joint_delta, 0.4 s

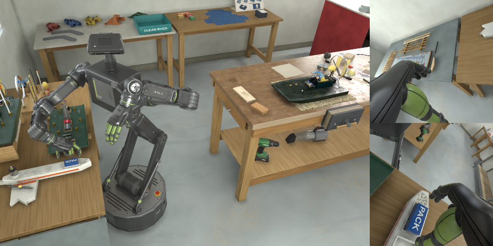R joints 67 9 -64 75 98 -96 -78, 423 37 108, 4 1 -100, -78 62 -2, 84, tips 15 -3 124, 24 96 125, 6 97 126, -10 40 66, -21 39 60. L joints 31 105 8 119 104 -85 30, 342 382 387, 0 0 -100, -100 0 0, 96, tips 15 12 123, 21 -106 124, 4 -106 125, -13 -107 122, -28 -104 102. Torso joints 462. Base. Camera 971 1196 1231, -63 -46 -62, -59 81 1

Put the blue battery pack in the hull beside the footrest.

R496486492464513481462499t500500500i500500500m500500500r500500500l500500500 L499501501500501500500500 B500500500
